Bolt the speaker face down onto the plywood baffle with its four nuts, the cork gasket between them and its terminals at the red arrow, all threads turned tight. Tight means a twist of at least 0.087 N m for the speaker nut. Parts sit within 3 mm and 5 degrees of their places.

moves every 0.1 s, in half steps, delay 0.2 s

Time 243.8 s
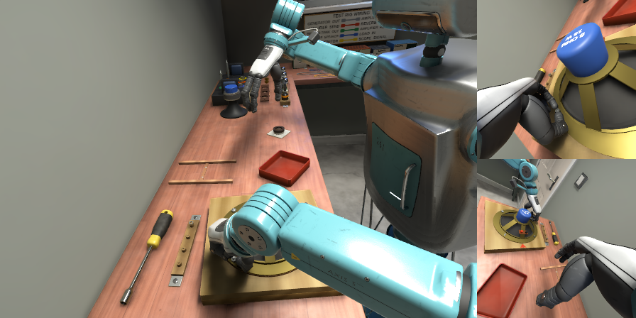C532 R514560418500600500423500436081t515499624i521594626m504595626e543539501 L488607329500600500572500430001t519465605i519442607m507456576e564560272

Lt498497499i502504498
Lt497497499
Lt496496499i503505498
Lt496496499
Lt497495499i502505498
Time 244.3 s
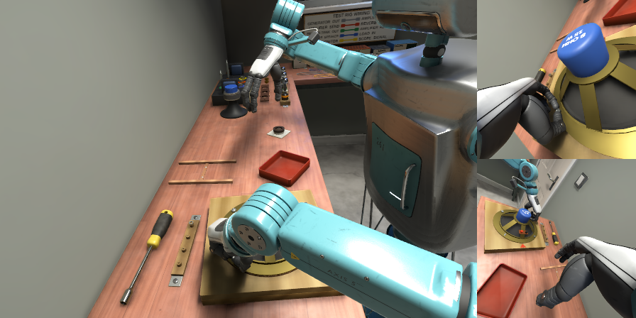C532 R514560418500600500423500436081t515499624i521594626m504595626e543539501 L488607329500600500572500430000t516464606i520443608m507456576e564560272

Li502505498
Lt499495498i501505498
Lt499498499i501502499
L500502500t496502500i502499500
Lt495503500i503497500
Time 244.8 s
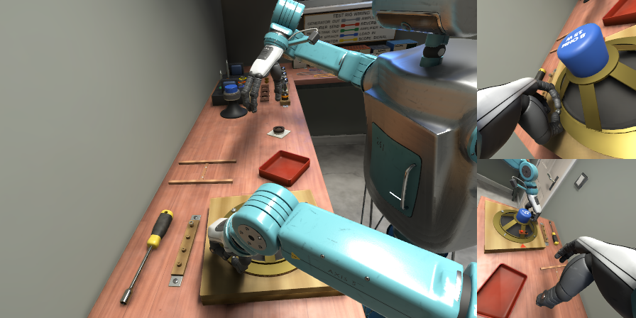C532 R514560418500600500423500436081t515499624i521594626m504595626e543539501 L488607329500600500572500431000t512462606i526445608m507456576e564560272

Lt498504500i502496500
Lt503503500i499494501
Lt507503500i494494501
Lt509503500i492496501
Lt499500500i500501500
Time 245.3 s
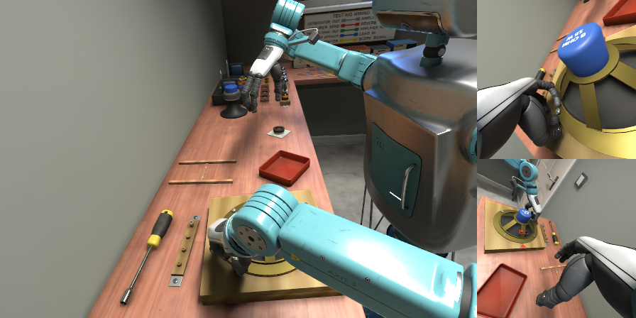C532 R514560418500600500423500436081t515499624i521594626m504595626e543539501 L488607329500600500572500431002t510466606i526441608m507456576e564560272

Lt501501501i500499500m500500499
Lt503502501i497498500m499501499
Lt504503500
L500492500
L500478500i498500500
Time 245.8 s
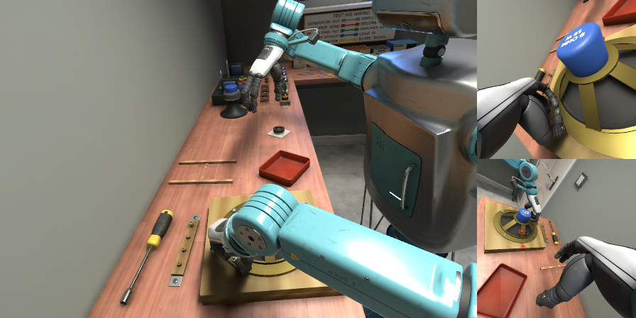C532 R514560418500600500423500436081t515499624i521594626m504595626e543539501 L488607329500600500572500430006t516468607i520437608m506456575e564560272

L493462509
L478452526e474474522
L459460545500498500500
L443478563
L435496573500498500500
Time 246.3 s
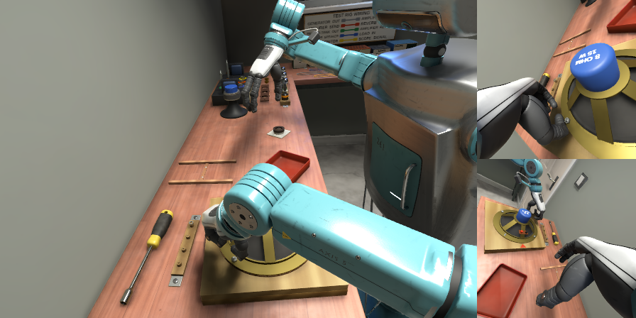C532 R514560417500600500423500436081t515499624i521594626m504595626e543539501 L485599332500600500572500430008t517470606i518437608m506457575e562557274

L434500577
L433502575500498502500
L433502575500498502500
L443518567e456502582
L458542549500498502500e471512562
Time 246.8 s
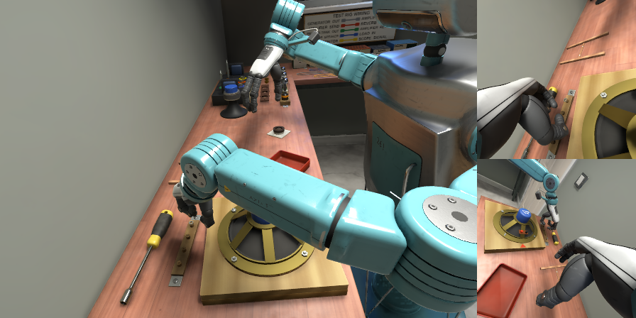C532 R514560418500600500423500436081t515499624i521594626m504595626e543538501 L468598351501600500573499432008t517470606i518437608m506457575e545556292

L474552528
L489544511
L496530502
hold
hold
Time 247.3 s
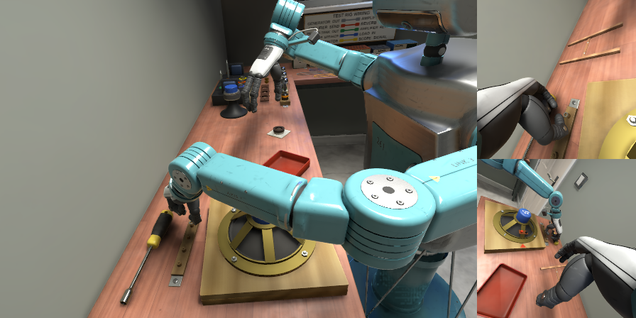C532 R514560418500600500423500436081t515499624i521594626m504595626e543538501 L460607361500600500574500432008t517470606i518437608m506457575e538559306

hold
L502510500
L504522502
L504528502
L502524502
L500516502
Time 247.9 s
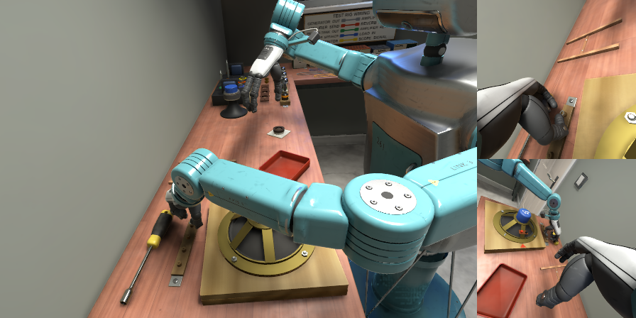C532 R514560418500600500423500436081t515499624i521594626m504595626e543539501 L461610361500600500574500432008t517470606i518437608m506457575e539561306

hold
hold
hold
Lt500495500i501505500
hold
Li500506499
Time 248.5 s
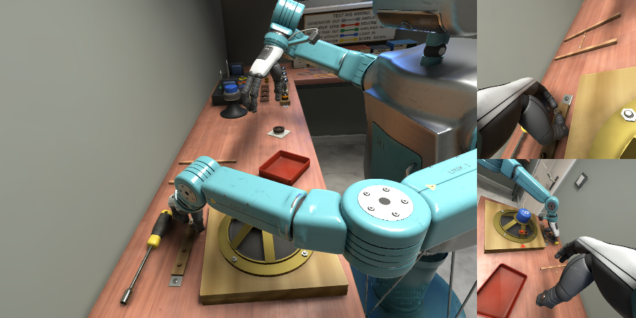C532 R514560418500600500423500436081t515499624i521594626m504595626e543539501 L461614361500600500574500432008t517470606i518437608m506457575e539563306

Li500506500
Lt500499500
Lt500502499i500501499m500500499
Lt501500498i501501497m500500497
hold
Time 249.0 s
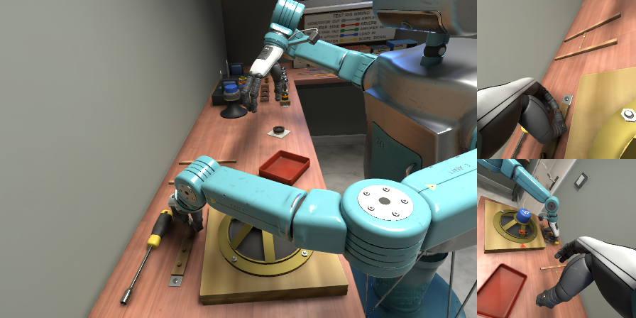C532 R514560418500600500423500436081t515499624i521594626m504595626e543539501 L461614361500600500574500432000t517466607i518444609m506457574e539563306

L500492498t500497499i500503499m500500497
L500478500t500497500m500500497
L504458502m500500497
L512440505m500500497
L535436511500504500500
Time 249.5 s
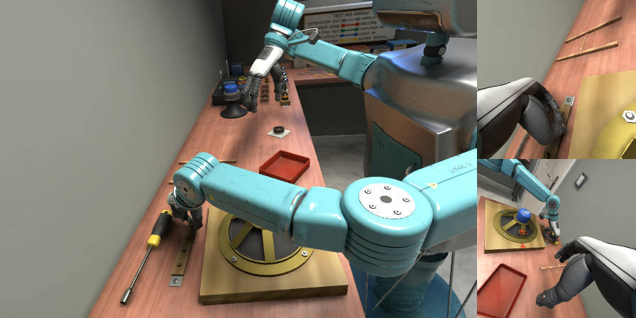C532 R514560418500600500423500436081t515499624i521594626m504595626e543539501 L461611361500600500574500432000t518466606i519444608m506457570e539562306

L564444523500512498500m500499498e513464465
L587464534500520498500e519472458
L599484539500522498500e521484458
L605496540500520500500
L607500540500518500500
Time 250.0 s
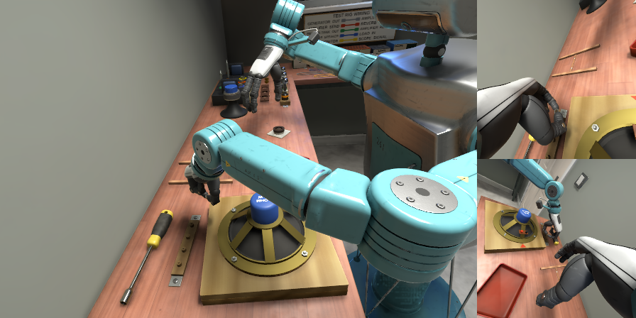C532 R514560418500600500423500436081t515499624i521594626m504595626e543539501 L475598367500600500567500426001t518466606i519444608m506456567e541554299

L607502536500520498500
L608502528500522498500e518496473
L607502506500522498500e527494462
L601500478502522498500
L583504456502522498500
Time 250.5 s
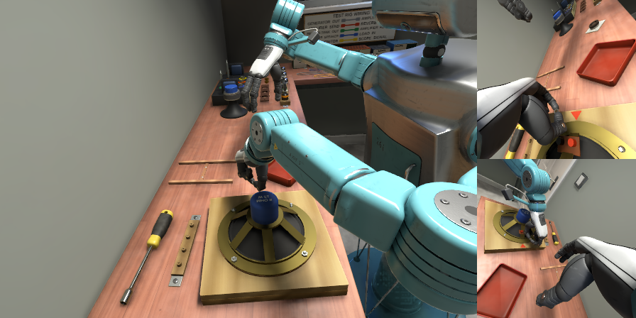C532 R514560418500600500423500436081t515499624i521594626m504595626e543539501 L503598375499600500552500415001t518466606i519444608m506456567e547553291

L560512443500518498500
L536518451500512498500
L518524471500506498500
L505522488
hold
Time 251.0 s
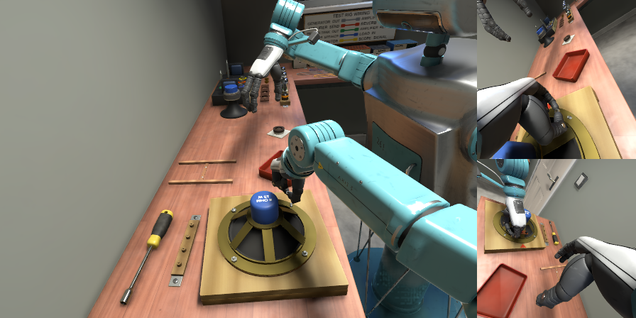C532 R514560417500600500423500436081t515499624i521594626m504595626e543539501 L520600364499600500539500408001t518466606i519444608m506456567e558555277

L500504500
hold
L500500500
L500500500
L502508502500502500500
L504516504500504500500
L504518504
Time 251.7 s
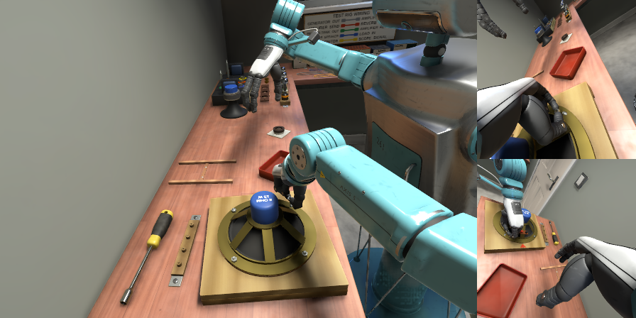C532 R514560418500600500423500436081t515499624i521594626m504595626e543539501 L520602364500600500539500408001t518466606i519444608m506456567e559557276

L502516502
L500514500
L500512500
hold
hold
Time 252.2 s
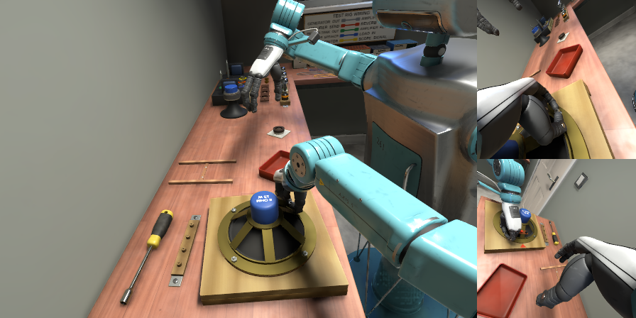C532 R514560418500600500423500436081t515499624i521594626m504595626e543539501 L521607364500600500537500407001t518466606i519444608m506456567e559559276

hold
Lt500499500i500501500
Lt500500499i500501500
Lt500501500i500499500
Lt500502500i500498500
Lt500503500i500497499
Lt500503500
hold
Lt500502500
L500500500500494500500
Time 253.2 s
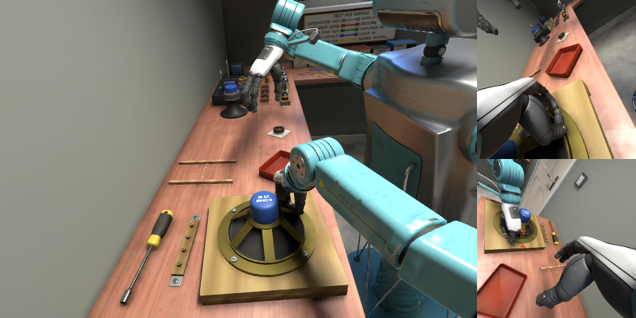C532 R514560418500600500423500436081t515499624i521594626m504595626e543539501 L521607364500600500538500407005t518469606i519441607m506456567e559559276

L500500498500482500500
L500500498500474500500e504490496
L500498498500472500500t500499500i500498500m500500502
L500498500500472500500t500498500m500501504
L502500498500472500500m500501505
